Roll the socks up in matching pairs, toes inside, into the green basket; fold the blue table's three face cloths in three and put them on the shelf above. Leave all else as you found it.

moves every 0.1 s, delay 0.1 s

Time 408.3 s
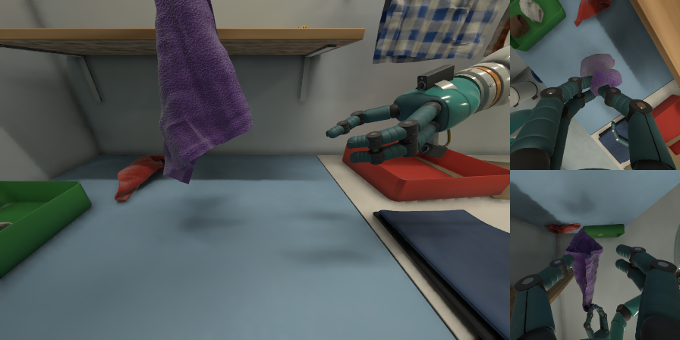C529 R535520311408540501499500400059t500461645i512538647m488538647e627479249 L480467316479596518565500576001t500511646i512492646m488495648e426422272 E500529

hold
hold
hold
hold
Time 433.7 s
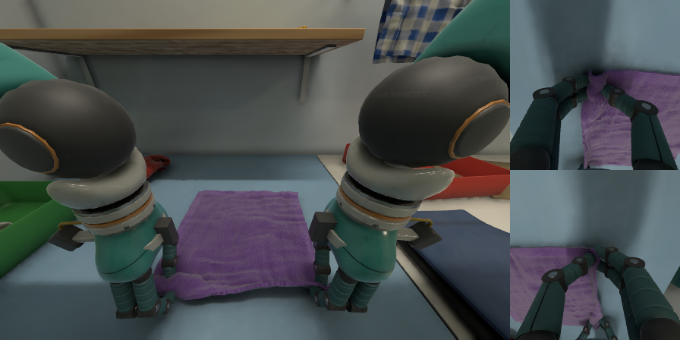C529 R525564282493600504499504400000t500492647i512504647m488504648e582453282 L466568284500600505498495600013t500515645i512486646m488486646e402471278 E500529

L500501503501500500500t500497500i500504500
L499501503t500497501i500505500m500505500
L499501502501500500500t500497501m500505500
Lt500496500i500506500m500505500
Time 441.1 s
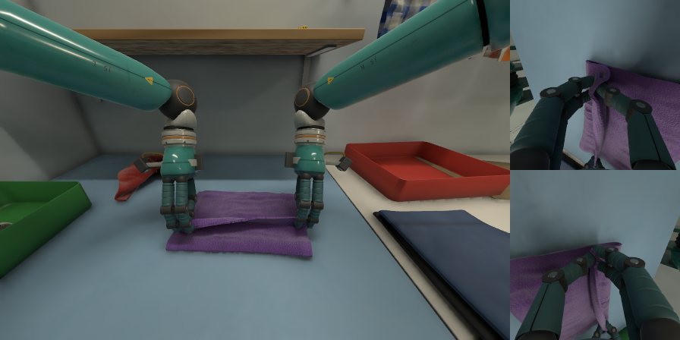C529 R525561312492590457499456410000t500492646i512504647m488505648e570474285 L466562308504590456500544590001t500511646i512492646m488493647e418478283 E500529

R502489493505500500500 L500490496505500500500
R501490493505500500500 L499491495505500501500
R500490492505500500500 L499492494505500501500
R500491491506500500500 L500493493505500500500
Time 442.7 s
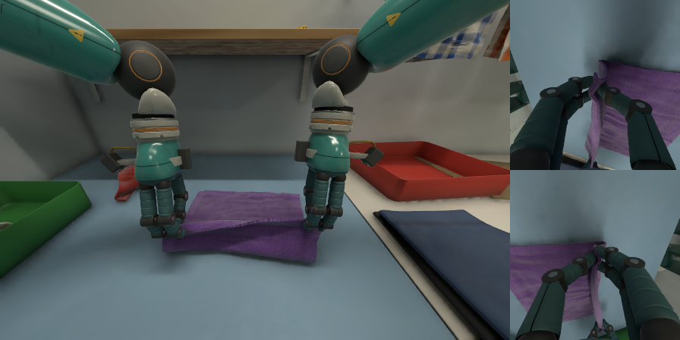C529 R525554303493596474499473404000t500492646i512504647m488505648e581456283 L466557300503596474499526597001t500511646i512493646m488493647e406467280 E500529

R500510508493500500500 L499508504493500500500
R500510509494500500500 L500508505494500500500
R500509509495500500500 L500508507494500500500
R501509509495500500500 L500507507495500500500
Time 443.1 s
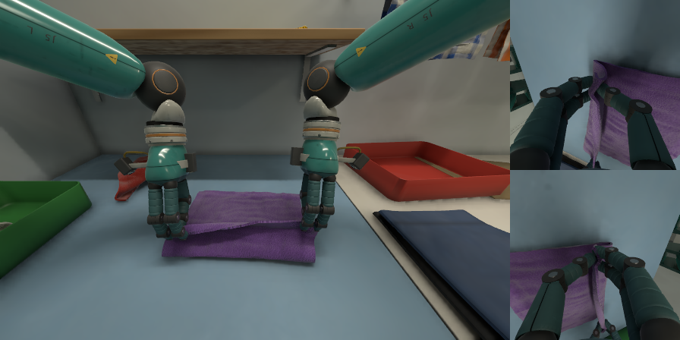C529 R525558307492593464499463407000t500492646i512504647m488505648e576466285 L466560303503593463499537593001t500511646i512493646m488493647e412473282 E500529

R501509510495500500500 L500507507495500500500
R500509510495500500500 L499506509495500500500
R500508510496500500500 L500506509495500500500
R500508509496500500500 L500505509496500500500
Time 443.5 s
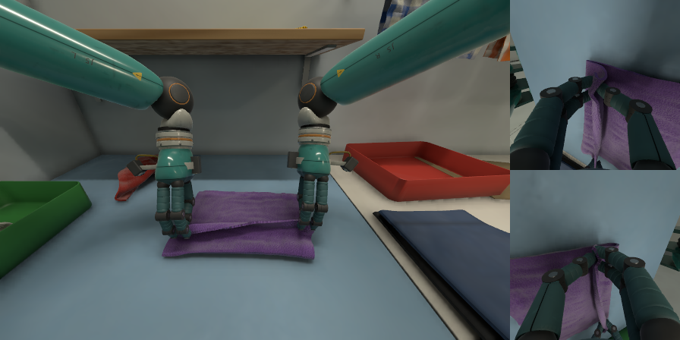C529 R525562311492590457499457410000t500492646i512504647m488505648e572472285 L466563306504590457499543590001t500511646i512492646m488493647e416476283 E500529

R501506508497500500500 L500504508497500500500
R501505506498500500500 L499503505498500500500
R500503504498500500500 L499502504499500500500
hold
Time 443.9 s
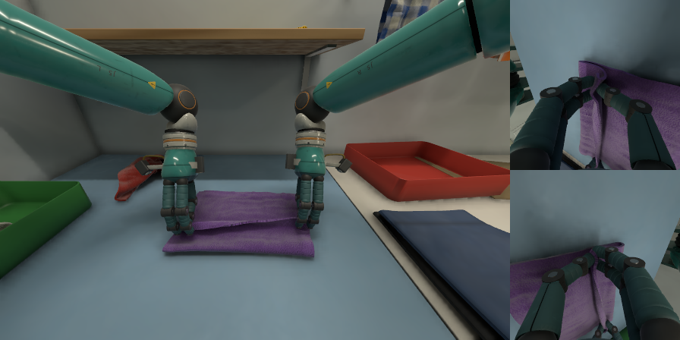C529 R525564314492588453500453412000t500492646i512504647m488505648e566479286 L466564309504588453499547588001t500511646i512492646m488493647e421480284 E500529

hold
hold
R501499502502500499500 L500500503502500500500i500504499
R500498504504500500500t500504497i500499498m500496497 L500499506504500500500t500498498i500499499m500501498
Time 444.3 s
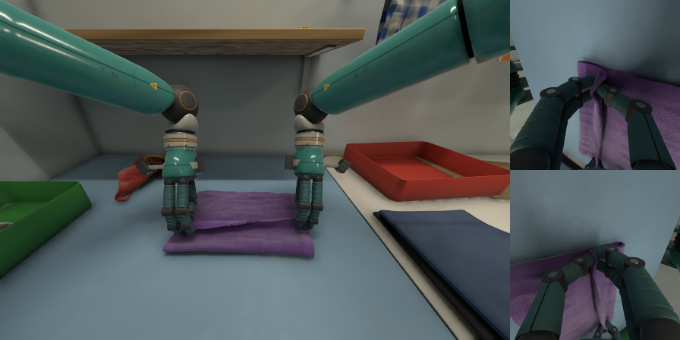C529 R525564314492588453500453412000t500492646i512504647m488505648e565479286 L466564309504588453499547588001t500511646i512492646m488493647e421480284 E500529

R500498504505500500500t500491499i500511500m500510499 L500497507504500500500t500508499i500490500m500490499
R500498503505500500500t500483499i500519499m500519498 L500497506504500500500t500514500i500484500m500483499
R501498504505500500500t500482500i500520500m500520499 L500498506505500500500t500515501i500485501m500483500
R500497504505500500500t500489500i500512500 L501498506505500500500t500509500m500489500
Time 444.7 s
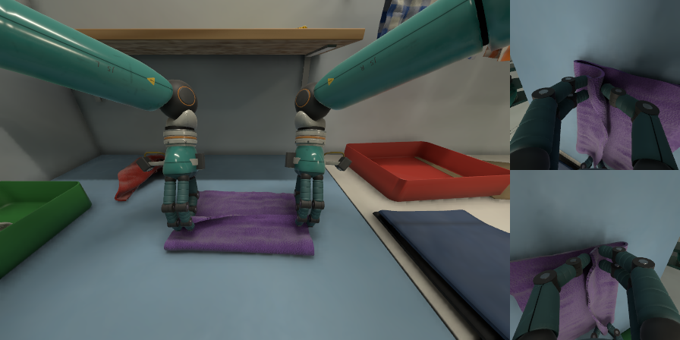C529 R525564316492591459499459409018t500481645i512517646m488516647e567476286 L466564312504591459499541591022t500521645i512481646m488482646e420479284 E500529

R499498503505500500500m500506500 L501498506505500500500t500503500i500496500m500496500
R500498503504500500500 L500498506505500500500
R500498504504500500500 L500498506505500500500
R499498504505500500500 L500498506504500500500
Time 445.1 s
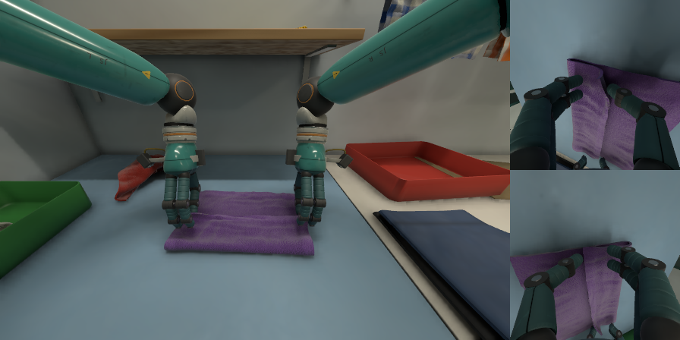C529 R525563318492594467499466406034t500474645i512525647m488525646e570472286 L466563315504594467499533594034t500526645i512475646m488475646e419476284 E500529

R500499503505500500500 L500498506504500500500
R500499504505500500500 L501499506505500500500
R500499505504500500500 L500499507505500500500
R500499505504500500500 L500499508505500500500
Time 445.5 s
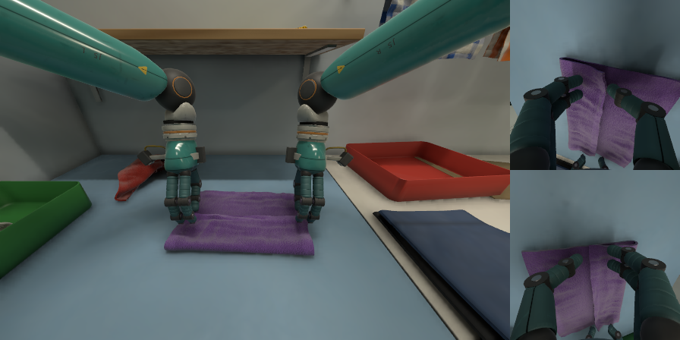C529 R525562320493596473499473404034t500474645i512525647m488525646e572470286 L466562318504596473499527596034t500526645i512475646m488475646e418475284 E500529

R500498504504500500500 L500498506504500500500
R499495503504500500500 L500495504503500501500
R499493504504500499500 L500492505504501501500
R499491506505500498500 L500490507505501501500
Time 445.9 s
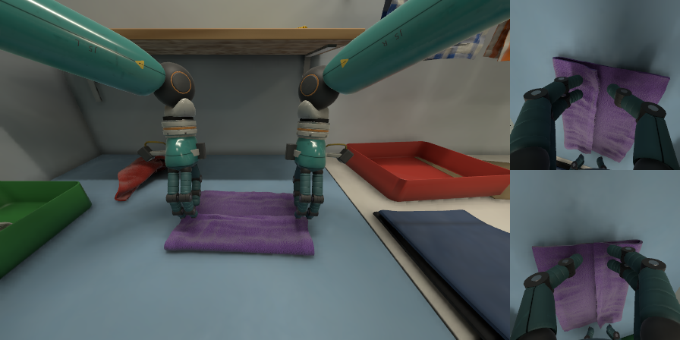C529 R525561321493597479499478402034t500474645i512525647m488525646e572468285 L466561320503598478499522598034t500526645i512475646m488475646e417473284 E500529

R498491506505500498500 L500490508505501501500
R498491507505499498500 L500491509505501501500
R498493508505499498500 L500493510505501501500
R498493510505500499500 L500493512505500501500
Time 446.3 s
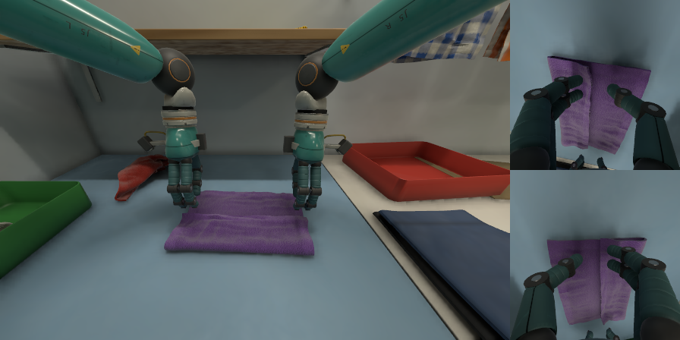C529 R525557325496599486499486401034t500474645i512525647m488525646e572464285 L466557324501599486501514599034t500526645i512475646m488475646e417470284 E500529

R499494510504500499500 L500494512504500500500
R500495510503500499500 L500495512503500500500
R499496510503500499500 L500496512503500501500
R499496510503500499500 L500496512
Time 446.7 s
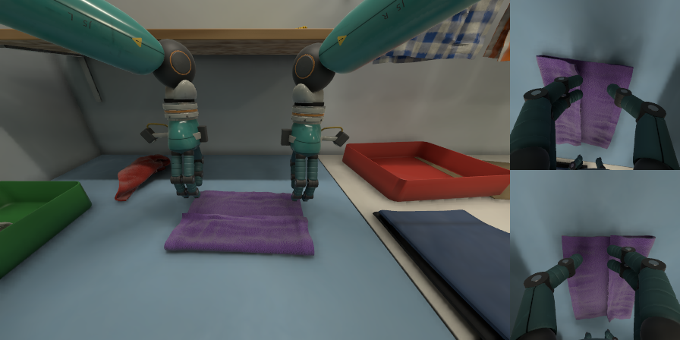C529 R524555329498600492499492400034t500474645i512525647m488525646e570462286 L466554330500600492501508600034t500526645i512475646m488475646e418468284 E500529

R499497510502500499500 L500497512502500501500
R500499509501500499500 L500499511502500500500
R500500507501500499500 L499500508
R500499505 L500500506
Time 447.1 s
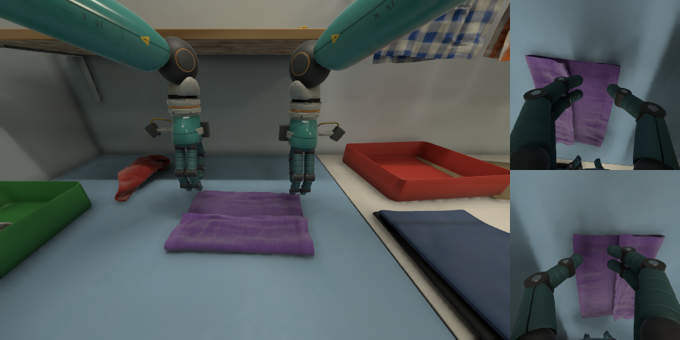C529 R524554333499600494499494400034t500474645i512525647m488525646e568462286 L466554335500600494501506600034t500526645i512475646m488475646e420469285 E500529

hold
hold
hold
R500502501 L499502501
R500504502500501500500 L500504503
